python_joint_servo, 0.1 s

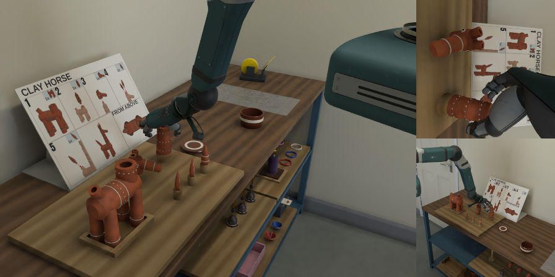R joints -7 84 80 -36 -55, 701 54 119, 47 -44 -76, 68 73 -1, 61, tips 15 9 125, 21 85 126, 4 85 125. Torso joints 936. Base. Camera -148 679 648, 64 -61 -46, -67 -74 4
arm.servo_j([-0.114, 1.463, 1.390, -0.622, -0.958])
arm.gripper.move(0.061)
arm.move_thumb(0.015, 0.009, 0.125)
arm.move_index(0.021, 0.085, 0.126)
arm.move_middle(0.004, 0.085, 0.125)
torso.move(0.936)
base.move(0.000, 0.000, 0.000)

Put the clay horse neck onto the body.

arm.servo_j([-0.101, 1.508, 1.328, -0.613, -0.957])
arm.gripper.move(0.062)
arm.move_middle(0.004, 0.086, 0.125)
